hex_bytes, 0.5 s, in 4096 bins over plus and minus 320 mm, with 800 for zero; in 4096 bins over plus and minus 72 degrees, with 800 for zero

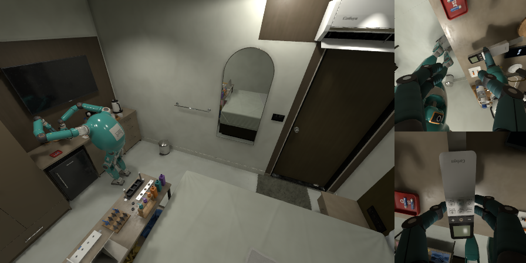R -1766 1307 1693, -10 99 -12, 19 13 97, 44, tips 0 -30 145, 12 31 146, -12 30 146. L -1721 1136 1563, 22 94 26, -72 -3 70, 66, tips 0 42 146, 12 -40 147, -12 -40 147. Base. Camera 1414, 1 57 82, 100 -2 0

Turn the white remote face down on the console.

8457F165899F8AF71DC588008008008008008008008008008349557C37AD6126F27A5800800800800800800800800800800800800
